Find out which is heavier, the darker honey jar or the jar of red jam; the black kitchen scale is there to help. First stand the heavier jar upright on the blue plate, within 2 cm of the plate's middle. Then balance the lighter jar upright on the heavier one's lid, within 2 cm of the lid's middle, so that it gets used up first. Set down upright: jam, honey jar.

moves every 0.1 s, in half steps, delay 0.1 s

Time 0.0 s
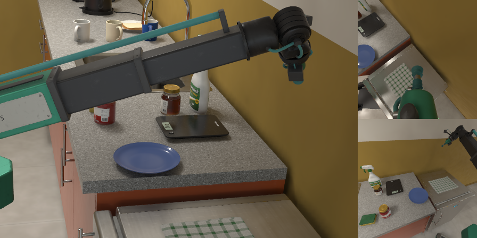C523 R575607577530578556595481476040e537578549

hold
R496502504498502496500
R489504511491502489500
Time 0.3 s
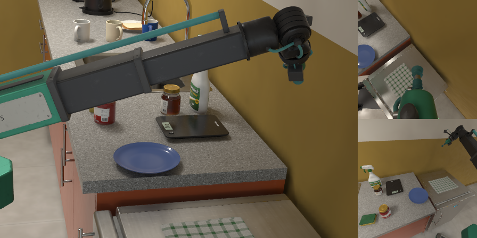C523 R575607577530578556595481476040e537578549

R476508523486504484500
R464512536484504480500
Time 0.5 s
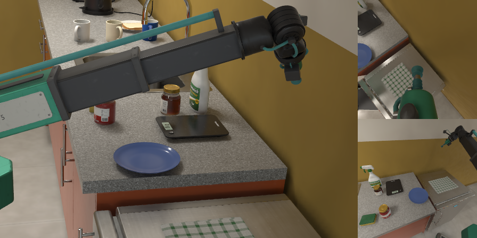C523 R573607578535578552594475476040e535578551

R450518552481502476500
R439522565481500474500
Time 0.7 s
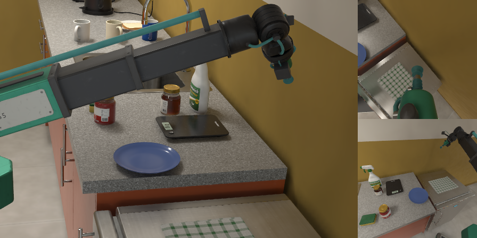C523 R569609583542578546591466476040e528580557

R432526572481500474500
R428528575483498474500
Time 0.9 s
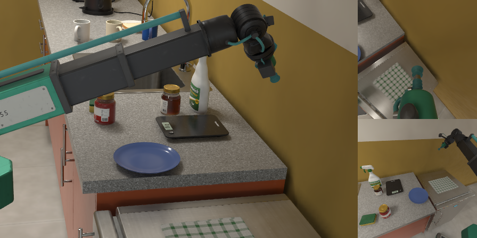C523 R562612591549577540587455479040e518582565

R428528575485496474500
R430526575485496474500
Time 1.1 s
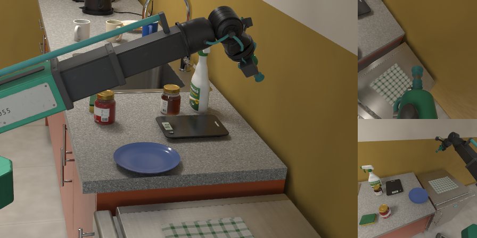C523 R554615599557574536582446483040e507587574

R430526575485498476500
R430526573484496480500
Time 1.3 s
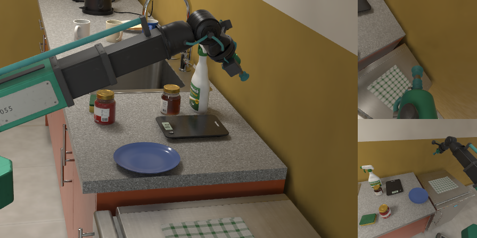C523 R547618607563570533577437488040e496591582

R430528575488492485500
R430528577495488493500
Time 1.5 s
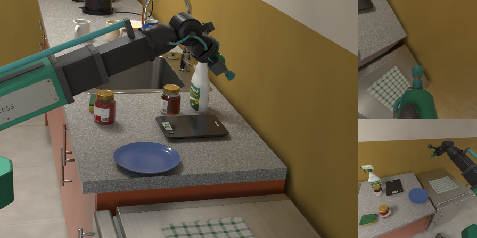C523 R539620615568567530572431493040e486595590

R430528575500486498500
R430526573500484500500
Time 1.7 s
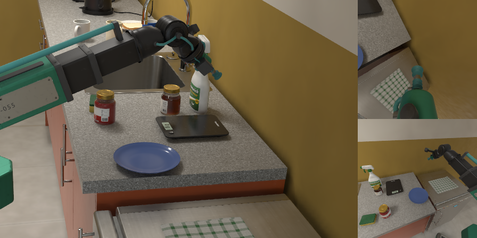C523 R531624623568566532571429497040e479599596

R428526575500484500500
R428528577500484502500
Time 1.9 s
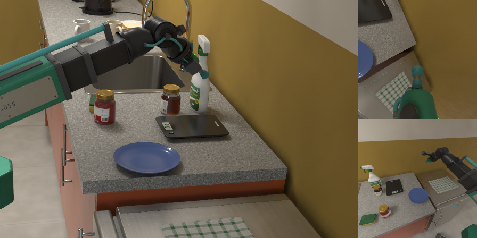C523 R523627632566566536571429502040e473602601

R432528572500484502500
R432526572500482500500
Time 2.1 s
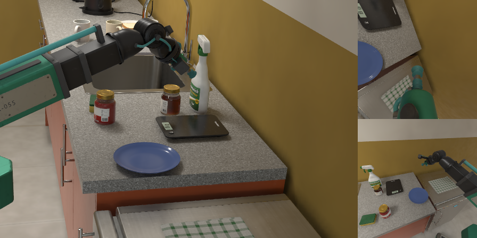C523 R516630640563567540571430506040e466604607

R430526573500482500500
R428528575500482502500
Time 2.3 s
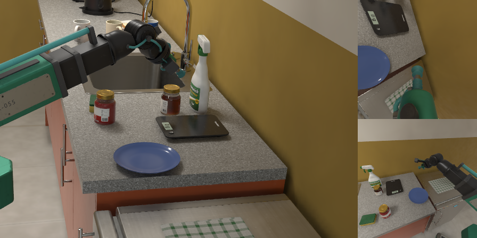C523 R508632648561567543570429511040e461607611

R430528577502482502500
R430526575502482500500
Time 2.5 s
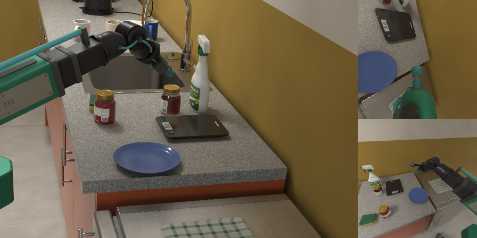C523 R502635654558567546570430514040e455609616

R428526575500482500500
R430526575500484500500
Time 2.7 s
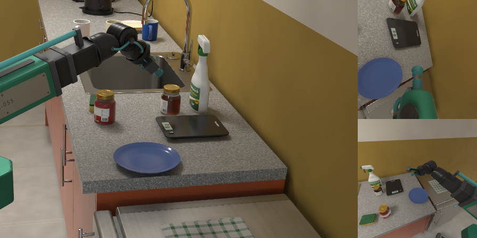C523 R493638664554566551568429519040e450612621

R430528575500484502500
R430526573498482502500
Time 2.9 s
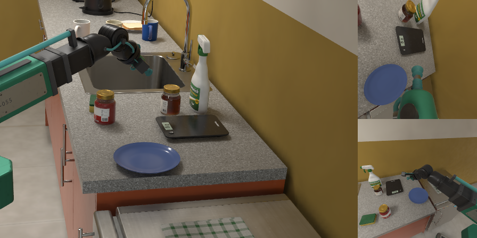C523 R485642673551567554567429523040e445614627

R432526572496482504500
R430528575493482507500
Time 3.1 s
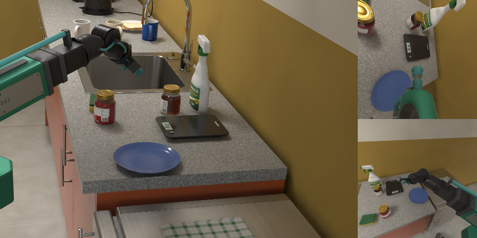C523 R477644681547568557566430529040e440617633

R432528572487484510500
R430530573480484514500
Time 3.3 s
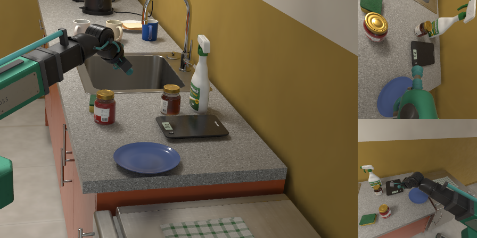C523 R472647687543570558566432533040e436618639

R432534572476484517500
R434536572472484517500
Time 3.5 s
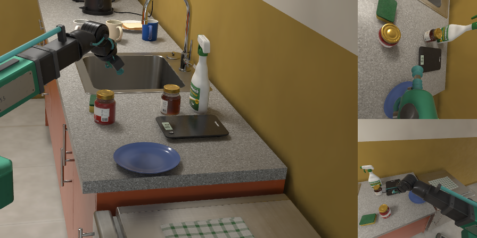C523 R462651697534577553567440544040e433618648

R439536563470486518500
R451532550472490517500
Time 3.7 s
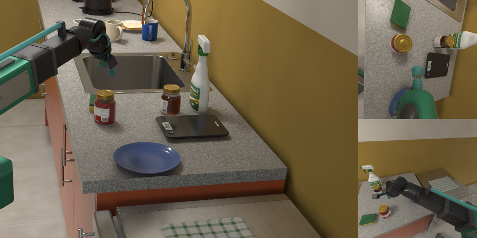C523 R455655705526585546568450554040e431618658

R466526536474492515500
R480518522477496511500
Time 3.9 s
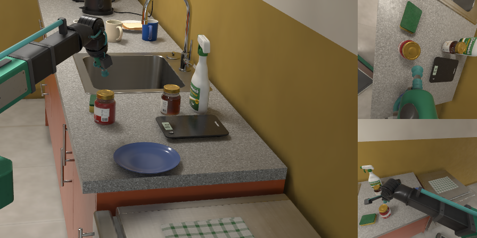C523 R450659710519591537568460561040e430619668

R489510511485498508500
R496504502
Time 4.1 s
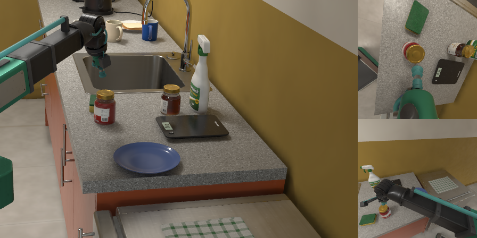C523 R448660712516594530569468565040e430619674

hold
hold
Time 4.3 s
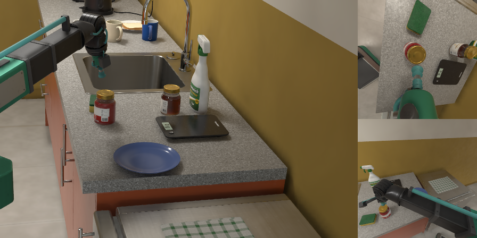C523 R448661712515595529569469566040e430619676

R500500500
R502506504
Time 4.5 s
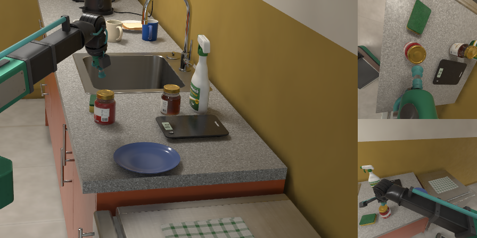C523 R448661712514595529569469566040e430619675

R505514507498500500460
R508528515493500505500
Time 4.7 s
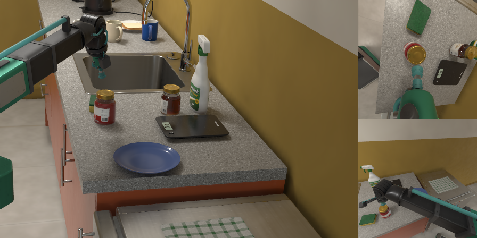C523 R448661712514595529569469565040e430619676

R510540519487500508500
R510546519479500510500
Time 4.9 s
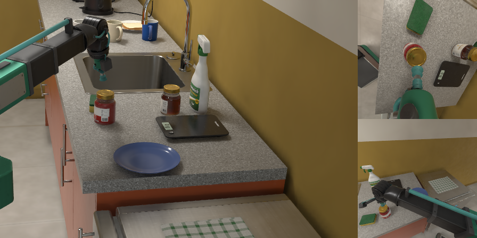C523 R449665714512596526570473567040e432621678

R508548515471500513500
R503540508469500514500
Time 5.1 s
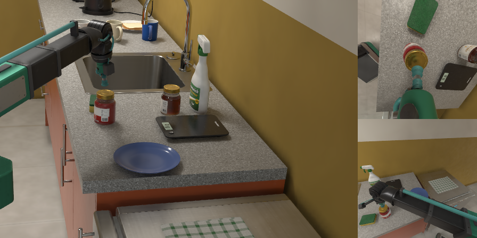C523 R450669716509598519570480568000e435625684

R500530502471500513500
R500520500483500510500
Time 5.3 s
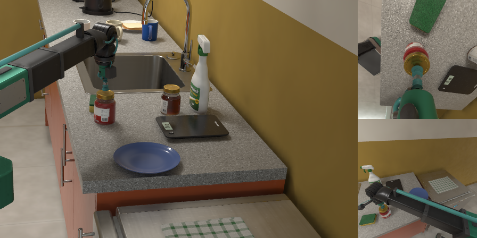C523 R450675717503600505571494570000e437628691

R500514500
R500508498
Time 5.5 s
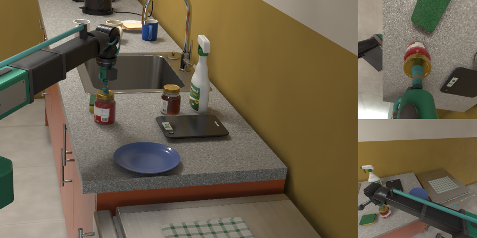C523 R450677717500600500571500570000e439630694

hold
hold
R500494498
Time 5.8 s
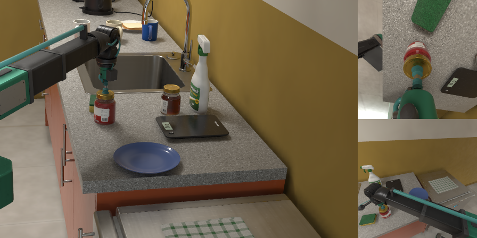C523 R450677717500600500571500570000e440630694

R500482498
R500464500
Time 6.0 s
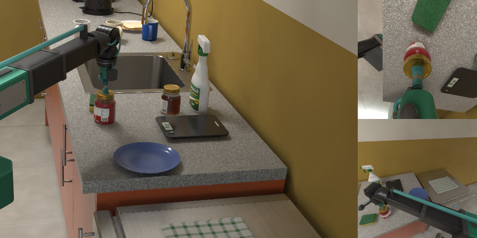C523 R450677717500600500571500570000e440630694

R500450500
R500452500
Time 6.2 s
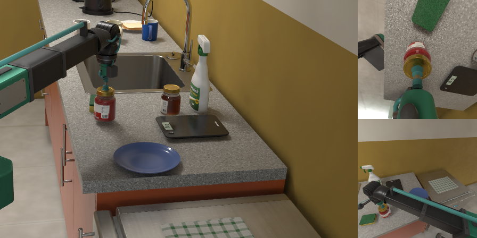C523 R450674717500600500571500570000e440628694

R500466500
R500482500
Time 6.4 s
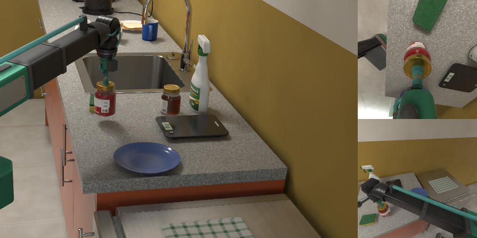C523 R451668717500600500571500570000e440623694

hold
hold
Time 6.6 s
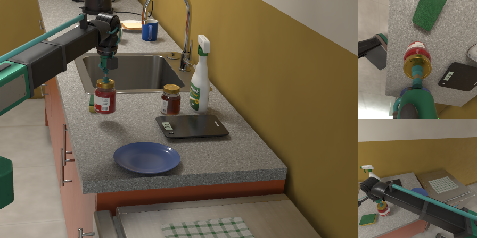C523 R451667717500600500571500570000e440622694

R510496497
R521492493500504500500
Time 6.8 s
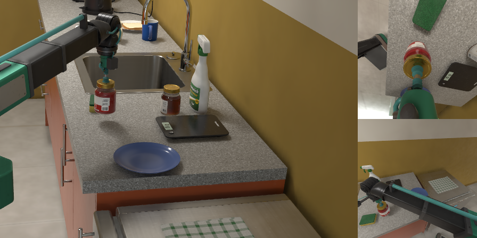C523 R451667717500600500571500570000e440622694

R541490487500506500500
R558488483500508500500
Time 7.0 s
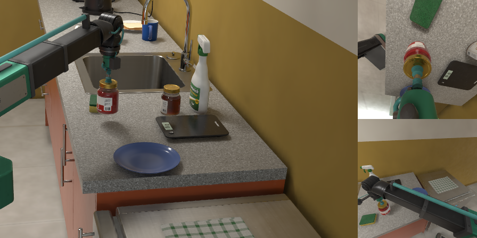C523 R454666716500600500573500569000e442621694

R580488479500512498500
R594486475500514498500
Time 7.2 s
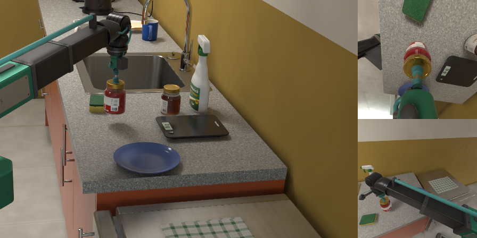C523 R459666715500600500574500567000e447621692

R602486474500514500500
R604486474500514500500
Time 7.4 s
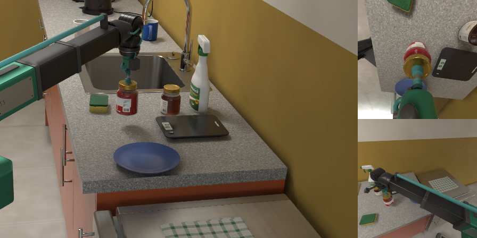C523 R472664711500600500578500562000e456620691

R603486472500514500500
R601488472500514500500
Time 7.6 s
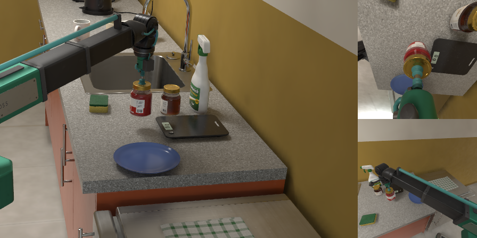C523 R484663708500600500582500558000e467619689

R600490474500514500500
R602494474500514498500
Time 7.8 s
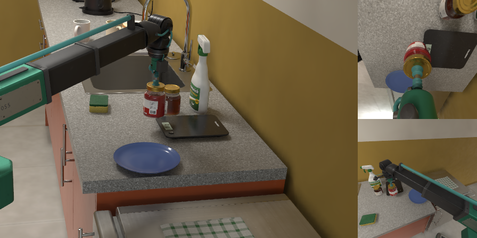C523 R495663705500600500585500553000e477618686

R601500472500514498500
R595508473500512500500
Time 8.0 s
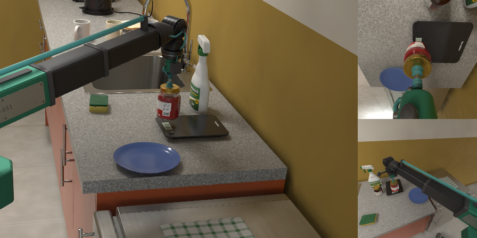C523 R506663703500600500587500549000e487617684

R578520479500508500500
R553530486500506500500
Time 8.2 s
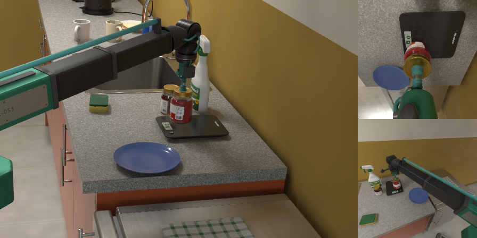C523 R516664700500600500589500545000e497618682

R527530493
R510526497
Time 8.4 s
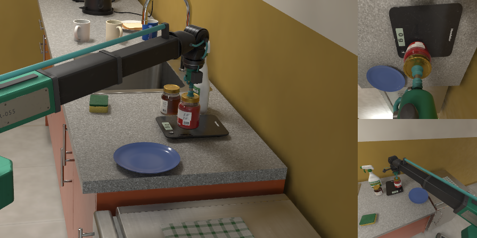C523 R521668699500600500590500543000e503621681

R500518500
R498514498
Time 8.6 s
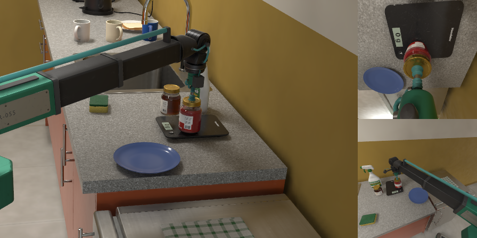C523 R522671699500600500590500543000e504624681

hold
hold
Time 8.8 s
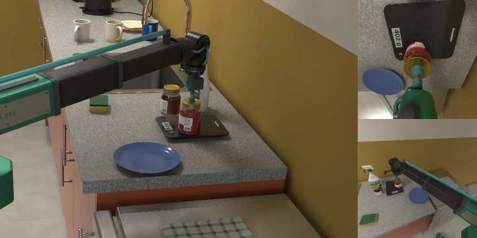C523 R522672699500600500590500543000e504626681

R500502500
hold
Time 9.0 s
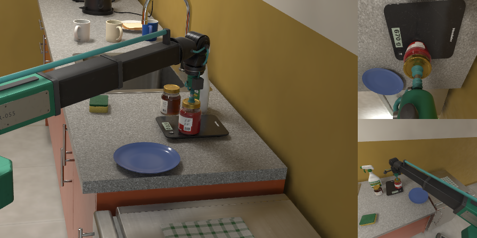C523 R522672699500600500590500543000e504626681

R500504500500500500530
hold
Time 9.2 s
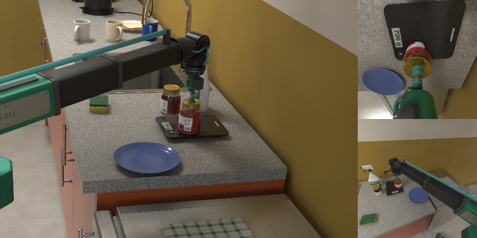C523 R522672699500600500590500543000e504626681

hold
hold
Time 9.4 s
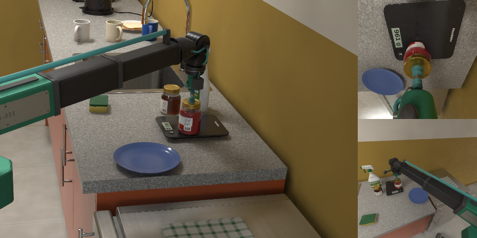C523 R522672699500600500590500543000e504626681

hold
hold
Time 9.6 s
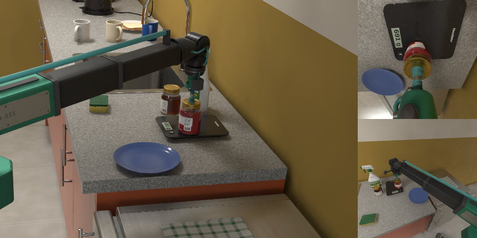C523 R522673699500600500590500543040e504626681

hold
R500492500
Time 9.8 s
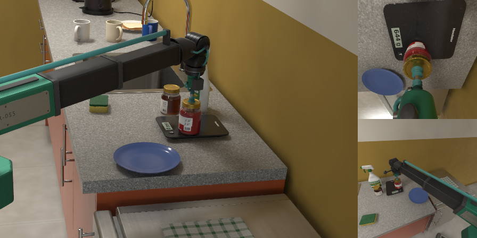C523 R522673699500600500590500543040e504626681

R500480500
R498462502505500493500
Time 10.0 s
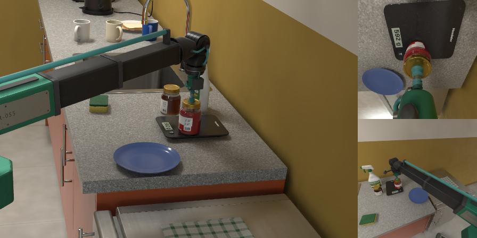C523 R522672699500600500590500543040e504626681

R495450507513500486500
R487444524518496482500
